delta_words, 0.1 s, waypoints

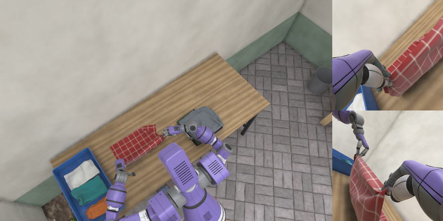R -90 1791 640, -67 74 -9, -73 -67 -9, 0, tips 14 58 117, 23 55 126, 5 59 128, -13 48 122. L -390 1782 415, -6 99 9, 31 10 -94, 0, tips 15 -47 124, 22 -54 127, 3 -46 125, -13 -47 122. Base. Camera 1983, -4 90 43, 100 5 0

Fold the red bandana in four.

R right 5 down 8 near 6 tipleft 2t506519488i496477488m499484491r500501500 L right 4 down 9 near 7 tipnear 1 cw 1t506460477i496530486m502511494r500500500 B500500500
